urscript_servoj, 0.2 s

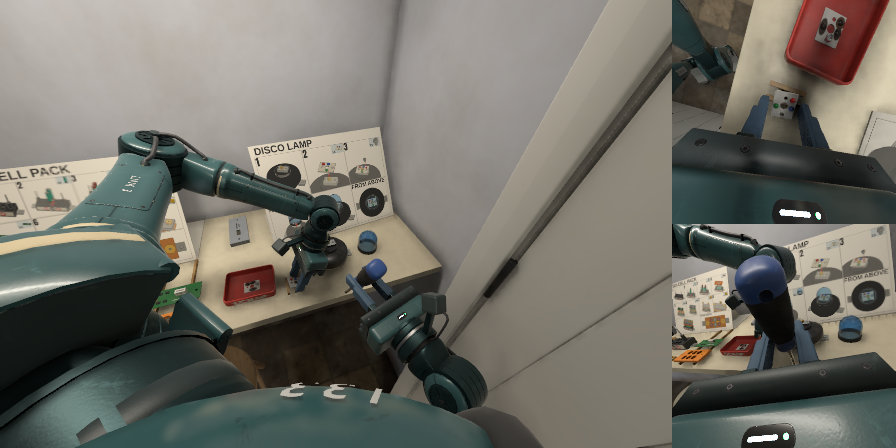R joints 6 9 -50 119 36 -28 -22, 345 154 140, 41 91 0, 91 -41 0, 27. L joints 94 59 -118 113 88 -88 22, 336 321 18, -30 23 -93, 53 85 4, 40. Torso joints 408. Base. Head 33 40. Camera 100 47 495, 64 42 -64, 55 -83 0
servoj([0.1044, 0.1522, -0.8717, 2.0762, 0.6231, -0.4853, -0.3791]) # right
rq_move(193) # right
servoj([1.6320, 1.0286, -2.0596, 1.9666, 1.5386, -1.5292, 0.3857]) # left
rq_move(163) # left
set_torso([0.408])
set_base([0.000, 0.000, 0.0000])
set_head([0.5833, 0.6993])

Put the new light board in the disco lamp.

rq_move(255) # right
servoj([1.6303, 1.0293, -2.0602, 1.9682, 1.5355, -1.5275, 0.3875]) # left
set_base([0.000, 0.000, -0.0001])
